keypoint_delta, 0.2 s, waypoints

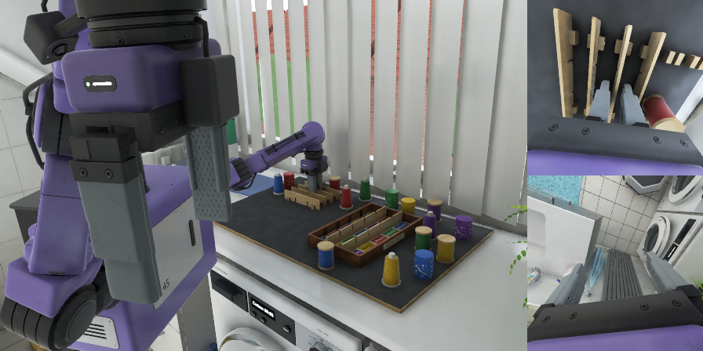R -66 128 255, 0 100 0, 32 0 95, 94. L 145 578 1453, 0 100 0, 74 0 67, 19. Base. Camera 622, -2 33 94, 100 7 0

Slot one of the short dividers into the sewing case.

R499500500499500500502500499 L499500499491500494511500511 B500500500
